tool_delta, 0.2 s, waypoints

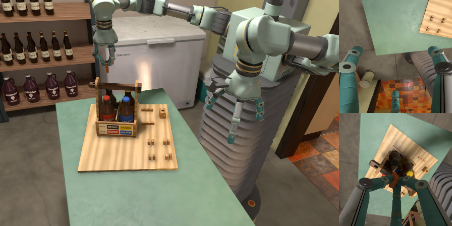R -214 540 1026, 2 100 0, 99 -2 15, 5, tips 0 -14 145, 6 7 143, -5 7 143. L 213 449 579, 0 100 1, -71 0 70, 142, tips 0 82 147, 71 -41 147, -71 -41 147. Base. Camera 860, 5 61 79, 100 -8 0

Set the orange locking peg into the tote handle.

R477447504501500513517t500526483i475481477m525482477 L500500500500500500500 B500500500
